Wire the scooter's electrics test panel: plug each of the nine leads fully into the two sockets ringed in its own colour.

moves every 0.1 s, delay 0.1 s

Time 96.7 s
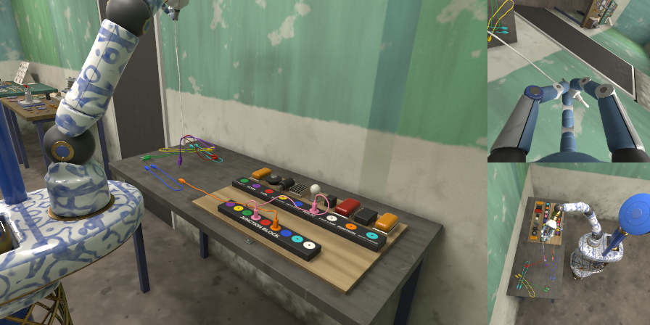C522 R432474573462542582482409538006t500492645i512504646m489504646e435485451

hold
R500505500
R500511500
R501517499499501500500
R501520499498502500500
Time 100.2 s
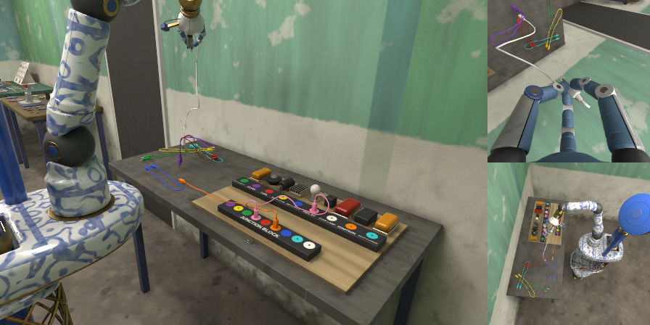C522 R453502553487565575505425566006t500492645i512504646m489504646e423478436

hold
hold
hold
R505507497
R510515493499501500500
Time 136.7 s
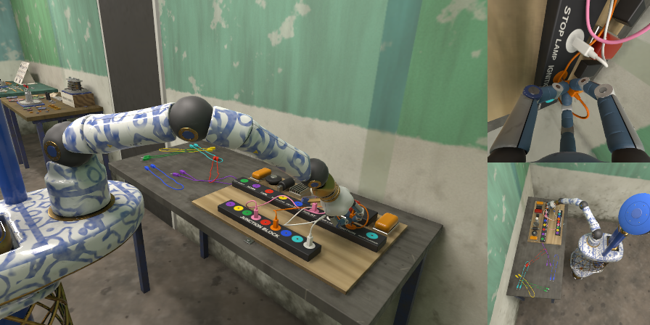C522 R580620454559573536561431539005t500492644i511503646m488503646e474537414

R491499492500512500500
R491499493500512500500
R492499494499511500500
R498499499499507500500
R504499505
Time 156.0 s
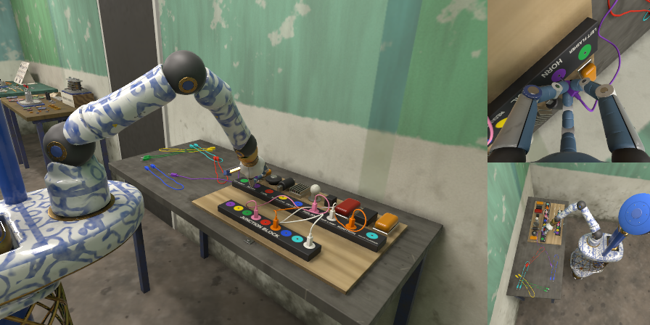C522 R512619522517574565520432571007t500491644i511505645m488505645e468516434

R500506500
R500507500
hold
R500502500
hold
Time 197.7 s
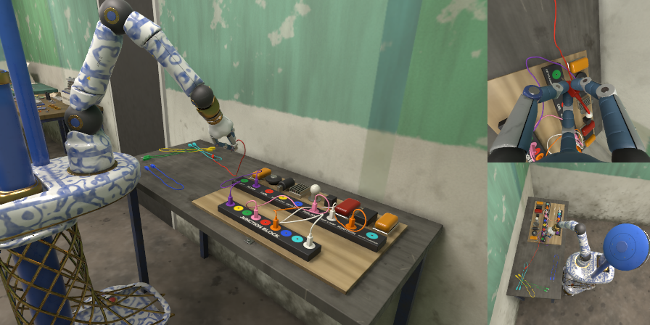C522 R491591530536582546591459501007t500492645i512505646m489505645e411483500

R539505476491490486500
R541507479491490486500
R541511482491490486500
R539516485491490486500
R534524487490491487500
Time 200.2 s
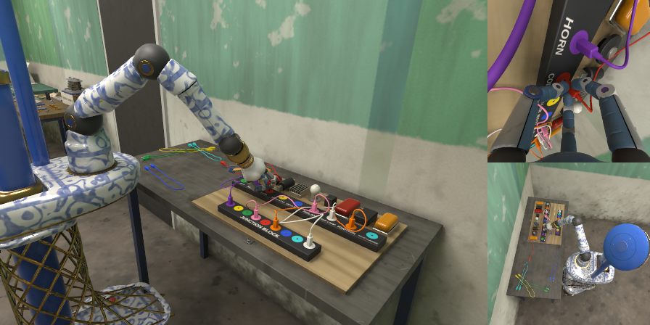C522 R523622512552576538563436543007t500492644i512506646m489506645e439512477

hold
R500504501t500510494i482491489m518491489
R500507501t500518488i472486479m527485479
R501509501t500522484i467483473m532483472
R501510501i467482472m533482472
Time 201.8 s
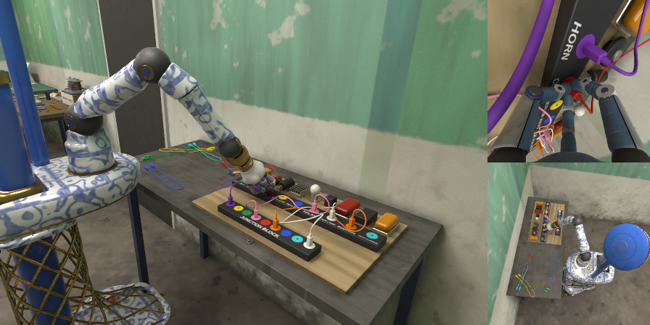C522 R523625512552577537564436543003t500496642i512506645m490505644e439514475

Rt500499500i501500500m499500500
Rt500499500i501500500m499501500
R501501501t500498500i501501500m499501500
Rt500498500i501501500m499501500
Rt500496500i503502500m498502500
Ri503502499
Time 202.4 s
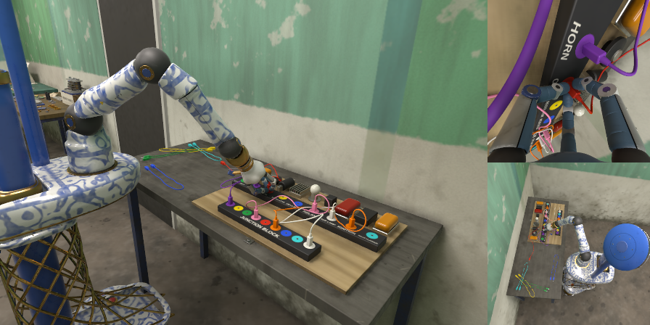C522 R523625512552577538564436543009t500493642i514507646m487506645e439515475

Rt500497500i502501499m498502499
Ri499500500m499501500
Rm501500500
Rt500499501i499500500m501499500
R500499500
hold
R500499500
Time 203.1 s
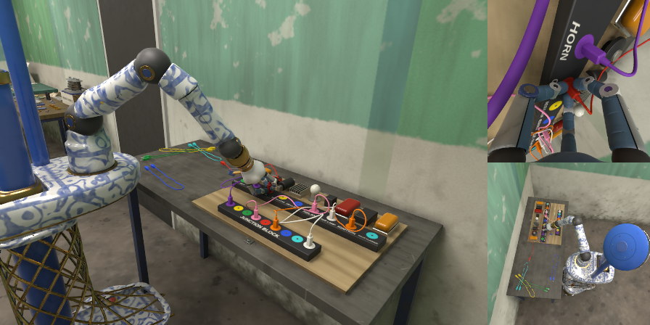C522 R523625512552577538564436543013t500490642i515508645m486507645e440515475

R500498500
R499495500
R498490498t500496502i501501501m499501501
R496485497
R494477497t500495502
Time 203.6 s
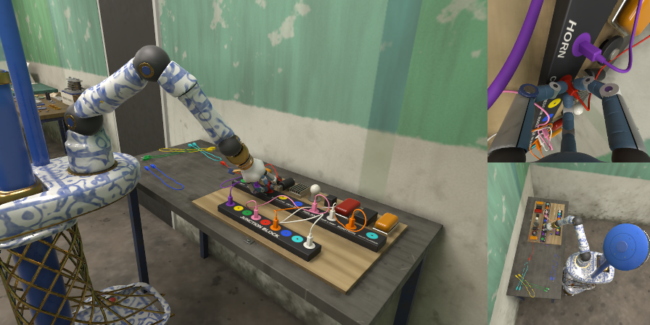C522 R523622512552577537564436543014t500489643i515508645m486507645e439513476

R492471496500500501500t500496502i501501501m499502501
R490467498503503505500t500496502m498502501
R489466502506506510500t500496502
R487468509508508514500i501501500
R485472516508509515500t500498500
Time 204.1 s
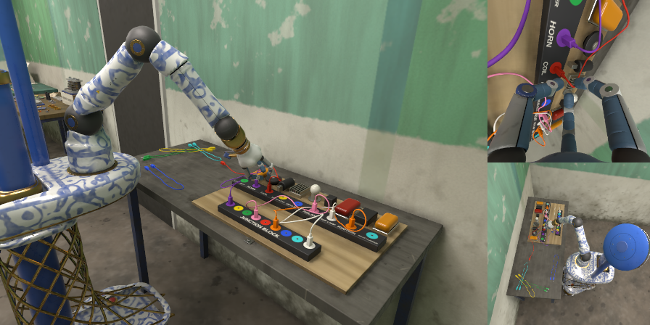C522 R518607511549578539569438537021t500482646i516509647m484509646e431500486

R485478522508510515500
R485483527507511516500
R485488530507511516500
R486492532507510515500
R487495533507510515500
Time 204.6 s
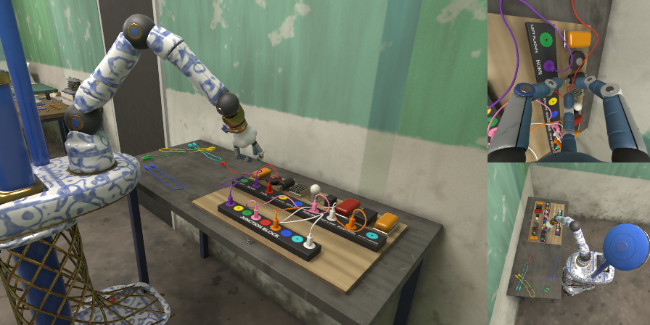C522 R509596524533584542590459512024t500480646i517510646m483510646e425492502

R487497533506511516500
R487499534505511516500
R488500534505511516500
R488501534505511516500
R488503533504511516500
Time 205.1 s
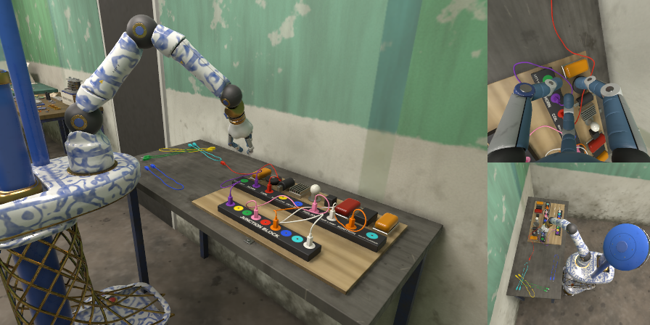C522 R502595540519587546598483492024t500480646i517510646m483510646e425493510

R488502534504511515500
R488503534503511515500
R488504533503511516500
R488505533503511516500
R488506533502511516500
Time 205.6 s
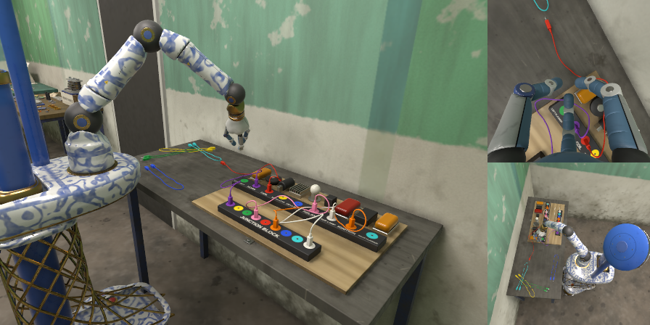C522 R495597558503587549595513471024t500480646i517510646m483510646e427496519

R489506533501511516500
R488509533501511516500
R488512532501511516500
R489514530501510516500
R489517528500510516500
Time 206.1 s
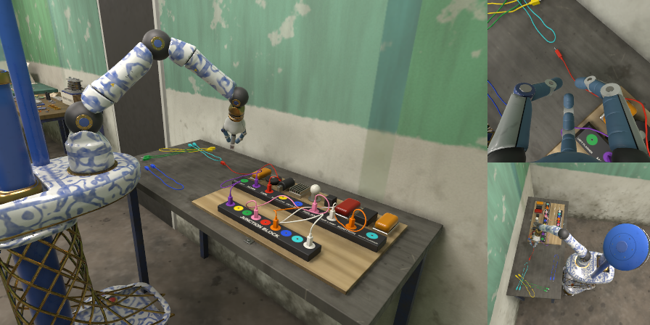C522 R488602577486585552577542452024t500480646i517510646m483510646e432505530

R489521527499511516500
R490524524499511516500e512526517
R492529519499510517500
R494531513499509516500
R495529509499507512500
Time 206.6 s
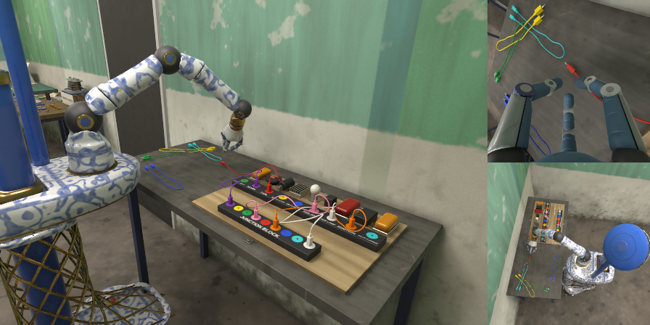C522 R483613589472580553554559440024t500480646i517510646m483510646e437516536

R496524507499505507500
R498514504499503503500
R499505501500501501500
hold
hold
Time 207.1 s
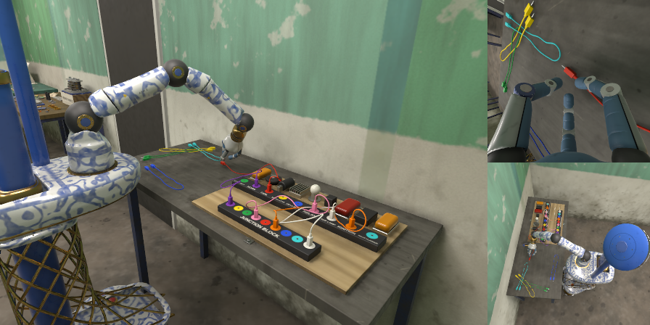C522 R481623592466577554540564435024t500480646i517510646m483510646e441525538

R498504505
R495508510500499500500
R493510513500498500500
R493511513
R494511512500499500500
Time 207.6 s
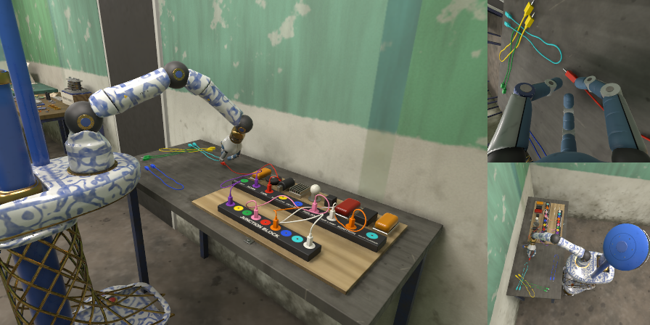C522 R479626596465577554541564436024t500480646i517510646m483510646e441528540

R494510511500499500500
R496509508
R498507504
R499506501
R499505501
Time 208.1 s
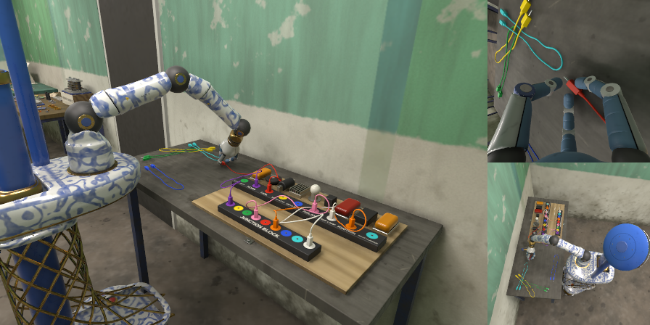C522 R477631600465577554542564436024t500480646i517510646m483510646e441532543

R499503501
hold
hold
R500502500t500502500i498499500m502499500
R500505500500501500500t500508500i493496500m504498500
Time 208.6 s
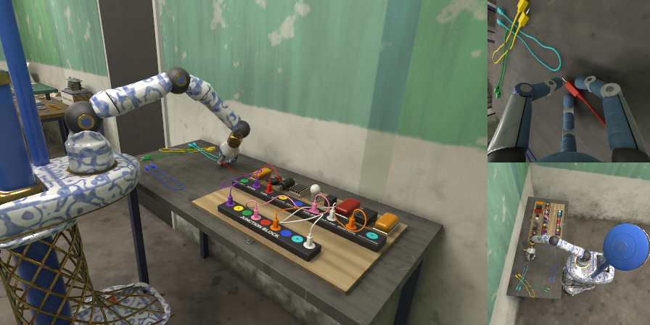C522 R476632601465577554542564436024t500480646i517510646m483510646e441532543

R499505500t500505500i494497500
R499505500t500505500i496499501m504500501
Rt500501500i499502500m500502501
Rt500504498i495500498m504501498
R499504501t500508495i489497494m510498495
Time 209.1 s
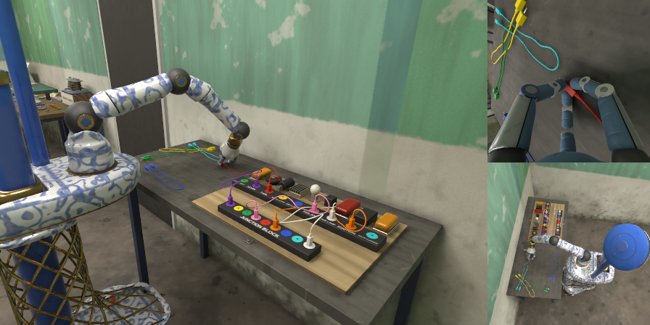C522 R476634600465577554542564436011t500486647i513504646m487504645e442533543

Rt500511494i485495492m514496493
hold
Rt500509496
R500500500
R500492499
R501481498500500499500t500508496
R502469497501498496500
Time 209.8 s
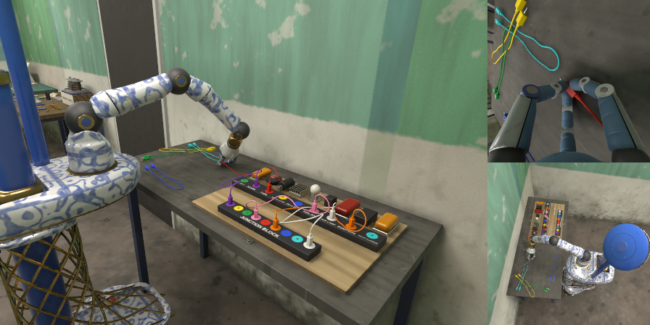C522 R476633601465577554542564436008t500490645i511504645m488504645e441532543

R502461496502495492500
R502455494503492488500
R503450490503491486500
R503449482503490485500
R503452475503489485500e477461484
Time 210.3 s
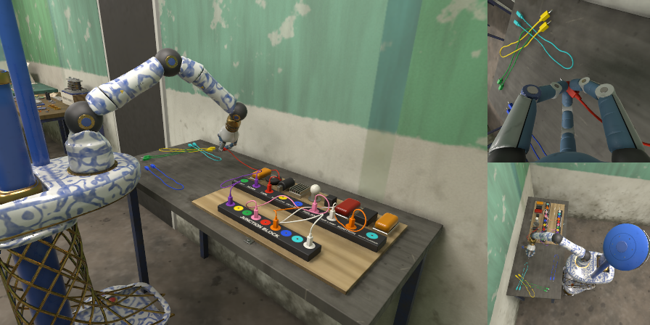C522 R478609597474580554561557444008t500490645i511504645m488504645e432509537

R504459466502489485500
R504467458501489485500t500506497i486496493m514496493
R504477451501489484500
R504485447501489484500
R504493445501489485500
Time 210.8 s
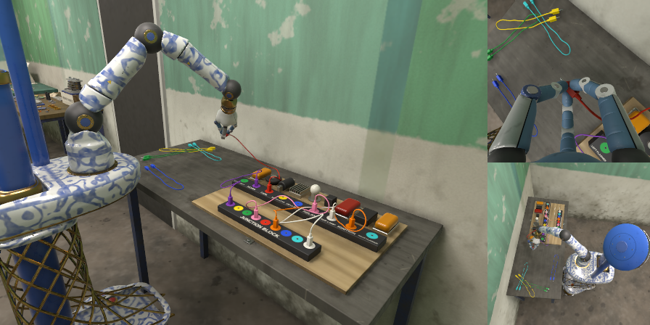C522 R480592578486583554582540459007t500490645i511504645m488504645e423496527

R504497444500489485500t500504498i485496492m515496492
R505499444499489485500
R505500445499489485500
R509500446499489485500
R512500446498489485500
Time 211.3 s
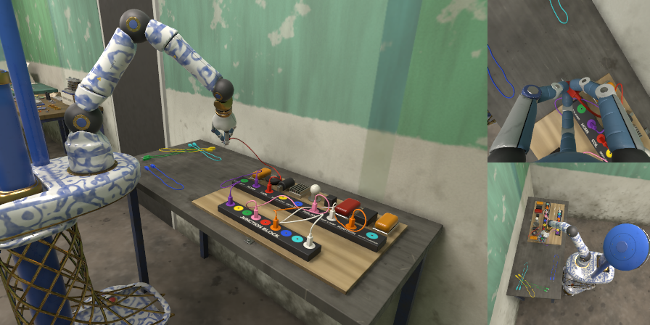C522 R483590549500585553596514478007t500491644i511504645m488505645e418488513

R515500447498489485500t500503498
R518500449498488485500i484496491
R522500450497488484500
R525501451496489484500t500503499
R528500453496490485500i484497492m516497492
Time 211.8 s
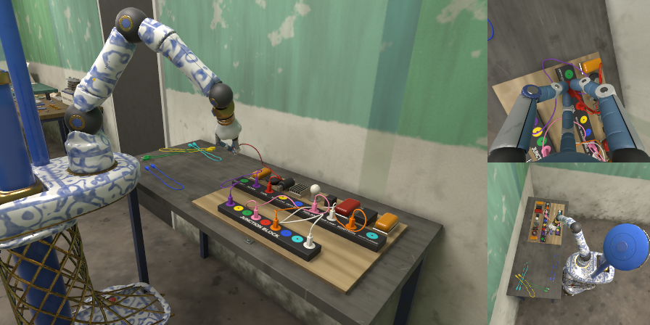C522 R493590519514584552598483501007t500491644i511504645m488504645e422490500

R531500455496490485500
R532500456496489484500
R532500456496489484500
R531501455495490484500i483497491
R528502454495490484500
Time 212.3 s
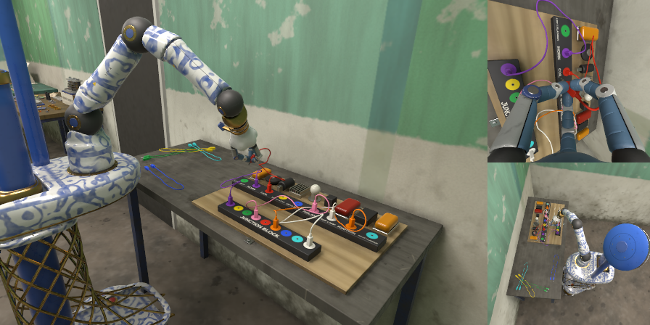C522 R509590497526582551589459520007t500491644i511504645m488505645e428496490

R522504451494490484500
R515506449494491485500t500502499
R504511449494491485500
R495518452493491485500m516497492e498512472
R492528463493491485500e498512475
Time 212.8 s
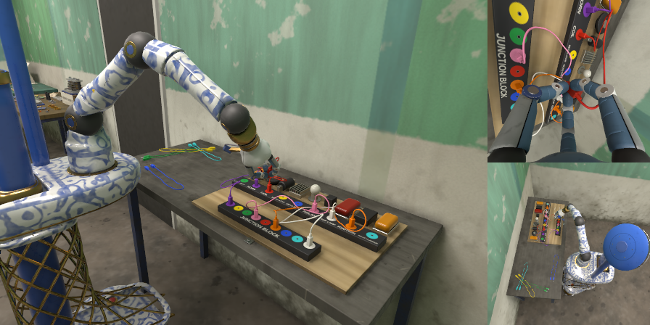C522 R519593471539578549570440540007t500491644i511505645m488505645e433506475

R493536475494492487500e500515477
R496537487496495492500
R498533495i483498491
R500526500t500501499
R500519500
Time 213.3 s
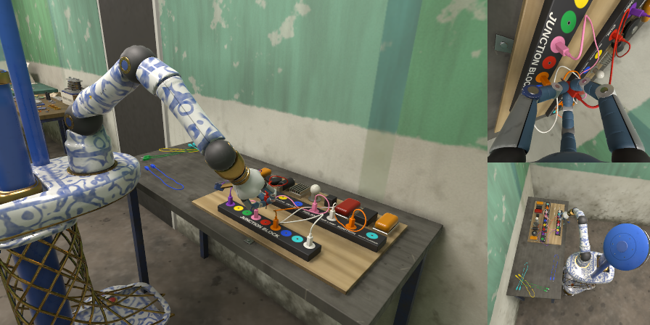C522 R517610459547574548553433552007t500491644i511505645m488505645e434514464

R499510500t500501500
hold
hold
hold
R500505500503500497500
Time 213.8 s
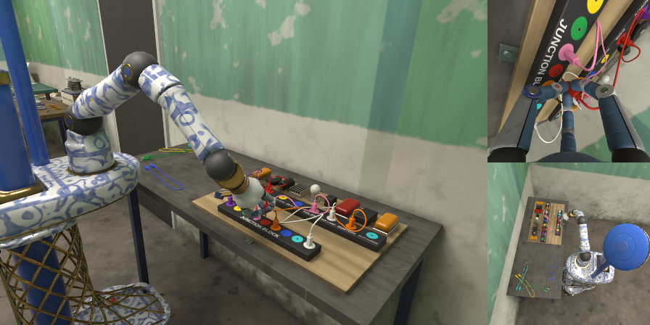C522 R517616459547574547553433552007t500491645i511505645m488505645e435517463

R500511499506500495500
R499511499505500496500m517498491
R500508500
R500506501
R500505500
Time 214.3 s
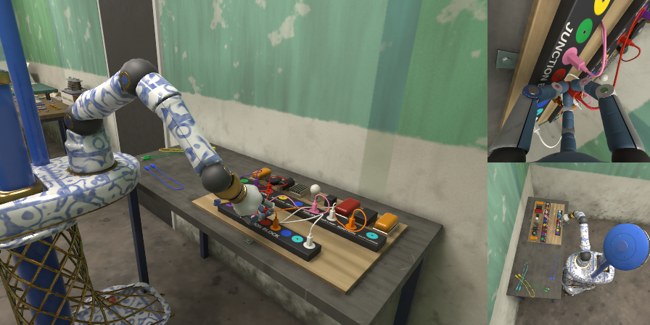C522 R517620459551569551549428548007t500491645i511505645m488505645e435522459

R500506499
R500506500
R500505500
hold
hold
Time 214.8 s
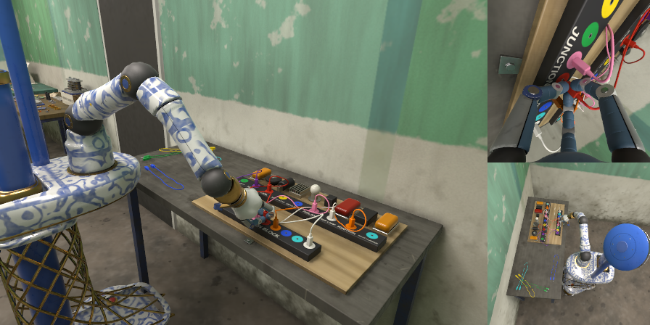C522 R517622459551569552549428548007t500492644i511506645m488506645e435523458

hold
R501504501t500507496i472491481m527491481
R501507501t500518489i463484467m536484468
R501508501499500502500t500519487i461483463m538483464
R502509502497500504500t500518488
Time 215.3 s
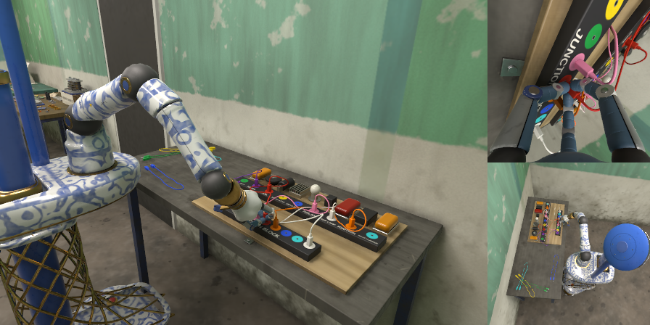C522 R517624459551569551550428548005t500494643i511505644m489505644e435524458

R503510503495500504500t500516489
R502510503495500504500t500515490i462484464
R502509503496500504500t500521484i466481469m534482470
R503509502497500504500
R502506502t500519485
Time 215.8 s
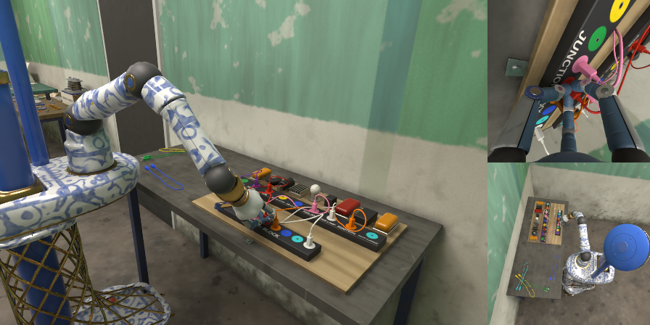C522 R516625459546575547554434553002t500497641i510506645m489506644e437523461

R501502502
R501501502
hold
hold
R501504501
R501506500
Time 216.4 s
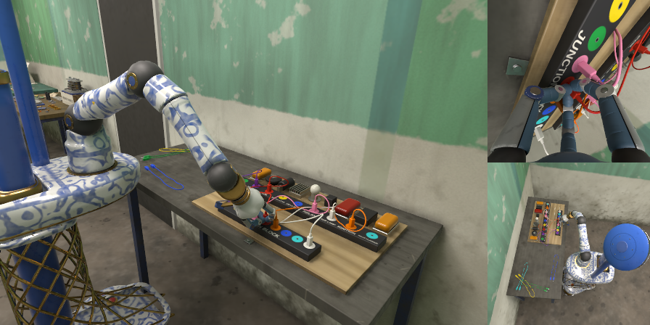C522 R517624459545576546555435553002t500497641i510505644m489505644e438522462

R501509501
R501512501
R501512502
R502512503
Rt500515488
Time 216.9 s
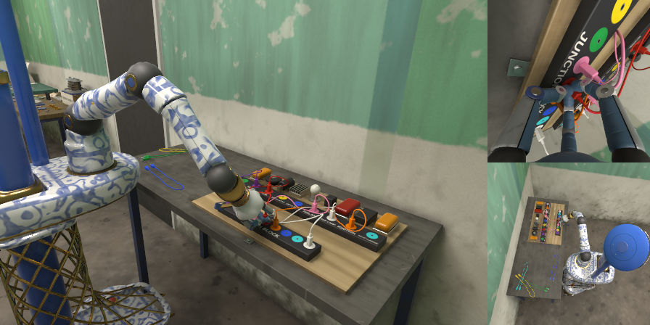C522 R516625458546576547554435553001t500500639i510506645m489506644e438523461

R502510503
R502506503
R502502502
R502501502
hold
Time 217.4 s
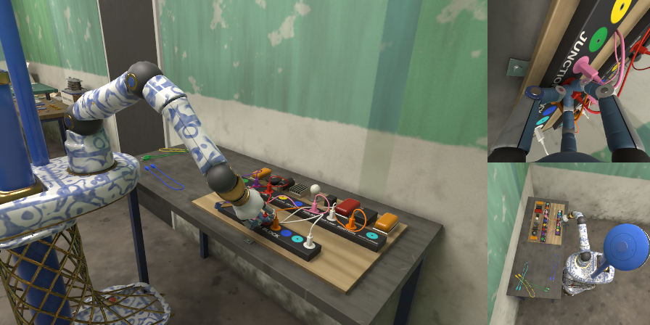C522 R516625459545576546554435553001t500498640i511505645m489505644e437523462

hold
R501501501t500513491i472486479m527486480
R501500501t500505497i490495494m510495494
Rt500499500i501500500m500501500
Rt500499500i501501500m499501500
R501500501t500498500i501501500m499501500
Rt500498500i502501500m498501500
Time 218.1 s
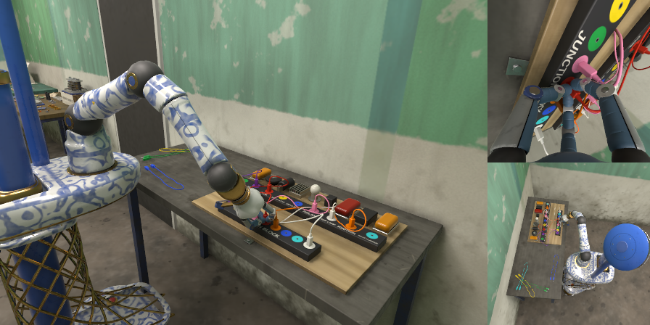C522 R517624459545576546554435553006t500496640i512505645m487506645e437522462

R501498501t500498500
R501496501t500498500i502502500m497501500
R499491500t500499500
R497485497m498502500
R495478495t500498501
R493471494500501501500t500493504i501502501m500501501
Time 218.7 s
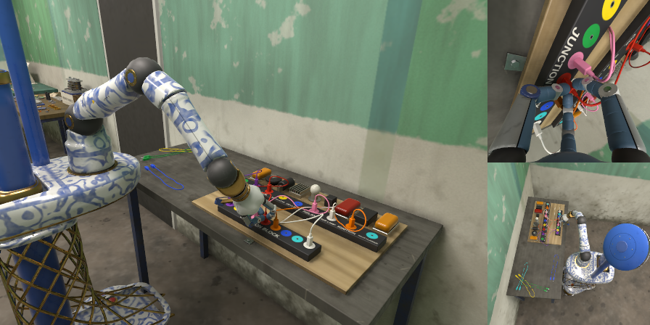C522 R516619458545576546555435553010t500494640i514507645m485507645e436518463

R488464496502503504500t500490505i502502501m499501502
R483459501504505508500t500490504i502502501m499502501
R476461511505507512500t500493503m499501501e487468523
R469466523505508514500m499501500
R465475533505508515500t500498501i501501500
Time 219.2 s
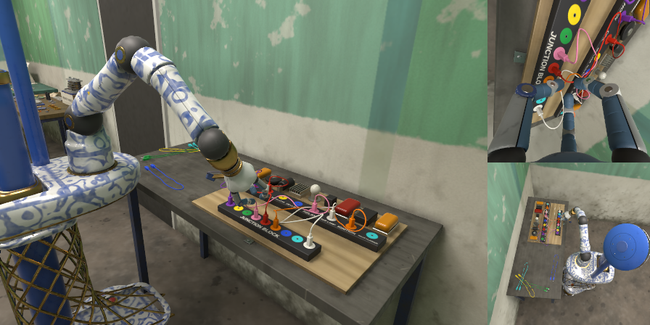C522 R508602458541579546565439546021t500483646i516509646m484509646e430506469

R463483538505509515500
R463491541505509515500t500499500
R463496543505509516500
R465499543504509516500
R465501544504509516500
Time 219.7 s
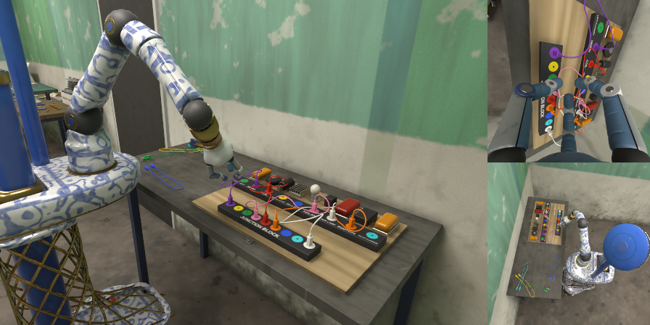C522 R487594480526584547587458527023t500480646i517510646m483510646e418488486

R465502545504509516500
R465502545503510516500
R465502545503510515500
R465502545502510515500
R465502544502509516500
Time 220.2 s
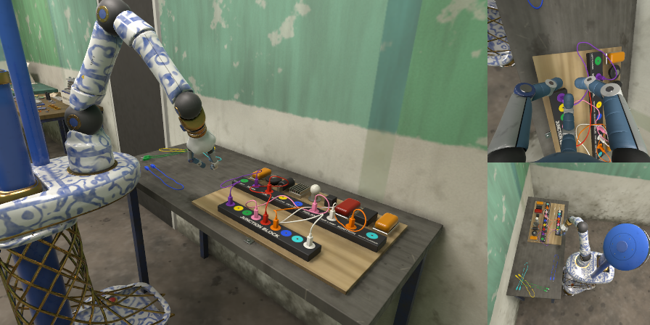C522 R469595501513587548597480510024t500480646i517510646m483510646e410482495

R465502544502509516500
R466502544501510515500
R465502544500510515500
R465502544500509515500
R466502544501509515500
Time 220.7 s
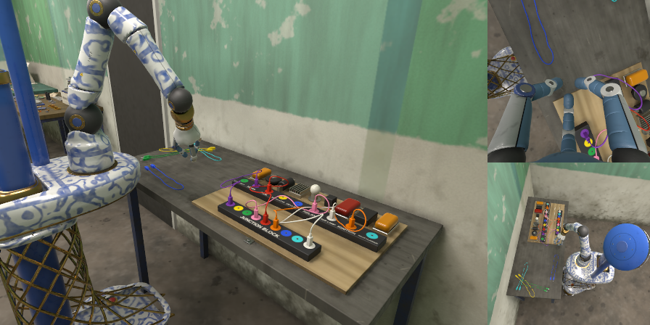C522 R450596524498588548599507491024t500480646i517510646m483510646e401478502

R466502544500510515500
R466501544499510515500
R465502544499510515500
R465503544499510515500
R466505544499510515500
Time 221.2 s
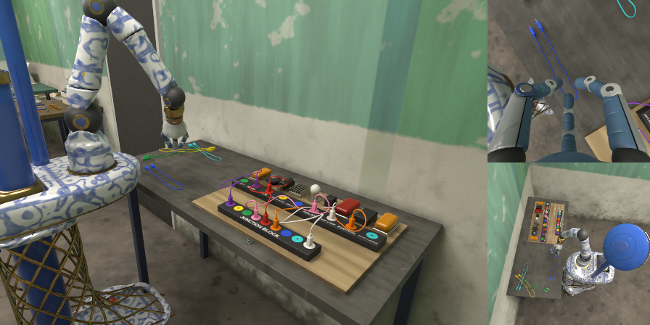C522 R429598549482586548589535471024t500480646i517510646m483510646e395477510

R466508544498510516500
R466512543498509516500
R467517542498509515500
R471524539497509514500
R475530534497509514500
